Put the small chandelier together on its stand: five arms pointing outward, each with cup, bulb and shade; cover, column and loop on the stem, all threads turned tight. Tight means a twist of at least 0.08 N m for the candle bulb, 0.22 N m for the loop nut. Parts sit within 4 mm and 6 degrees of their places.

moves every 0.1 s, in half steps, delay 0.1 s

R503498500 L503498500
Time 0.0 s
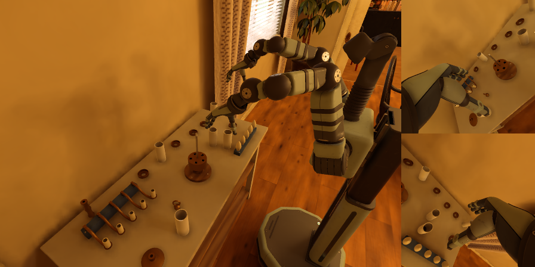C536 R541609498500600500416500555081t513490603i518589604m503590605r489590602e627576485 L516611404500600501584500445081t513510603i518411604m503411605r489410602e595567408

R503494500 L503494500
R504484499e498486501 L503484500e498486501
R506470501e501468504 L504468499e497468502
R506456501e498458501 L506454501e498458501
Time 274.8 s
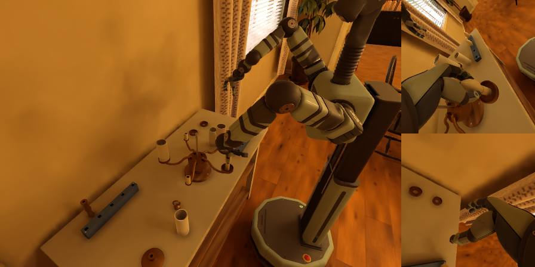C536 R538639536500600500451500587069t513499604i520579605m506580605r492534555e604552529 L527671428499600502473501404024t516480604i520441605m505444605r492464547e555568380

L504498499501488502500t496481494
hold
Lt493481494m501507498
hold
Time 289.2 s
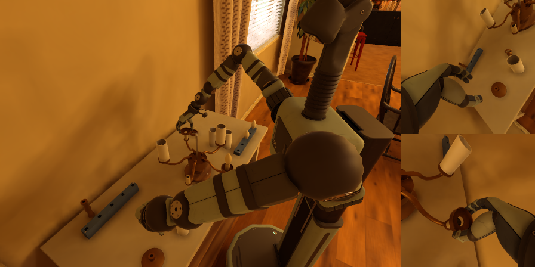C536 R474673489500600500403500476053t513507605i520573605m505572605r492536547e546573497 L464638329501600500569499428042t513488604i520434606m505433606r492466555e539553299

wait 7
R503498500
hold
hold
hold
R503500500
R501504502497500500500
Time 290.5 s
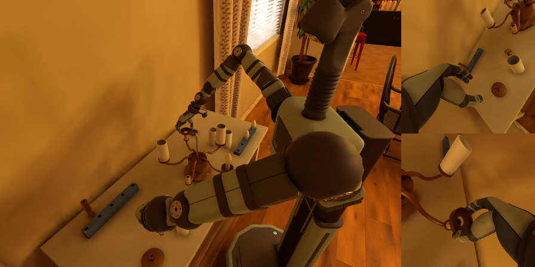C536 R473673489500600500403500475053t513507605i520573605m505572605r492536547e546573497 L464638329501600500570499428042t513488604i520434606m505433606r492466555e539553299

R500506503
R501508504497500500500
R501508502
R502508499
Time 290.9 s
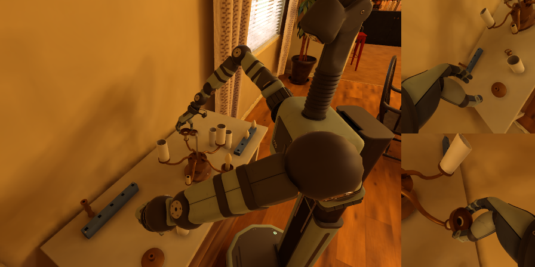C536 R473675490501600498403500475053t513507605i520573605m505572605r492536547e545575498 L464638329501600500569499428042t513488604i520434606m505433606r492466555e539553299

R502508499
R504510499
R502492499
hold
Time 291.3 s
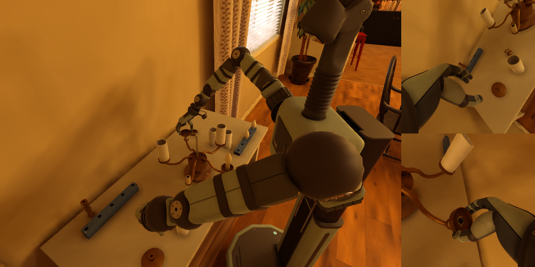C536 R473677490500600498403500475053t513507605i520573605m505572605r492536547e544577498 L464638329501600500569499428042t513488604i520434606m505433606r492466555e539553299

R502492499
hold
hold
hold
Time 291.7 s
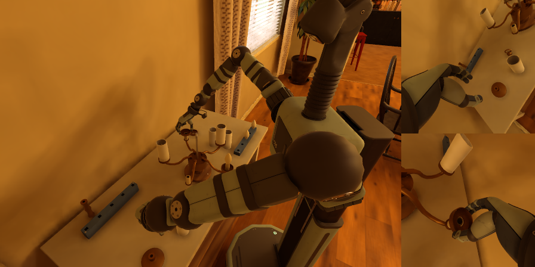C536 R473676490500600498403500475053t513507605i520573605m506572605r492536547e545576498 L464638329501600500569499428042t513488604i520434606m505433606r492466555e539553299

hold
R503496498
hold
hold
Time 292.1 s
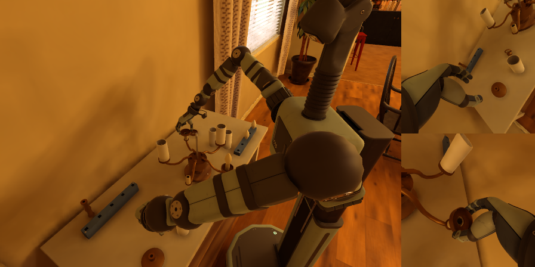C536 R473676490500600498403500475053t513507605i520573605m506572605r492536547e545576498 L464638329501600500569499428042t513488604i520434606m505433606r492466555e539553299

hold
R503502498
R503506498
R502508499
R503508500t503525496m500488498
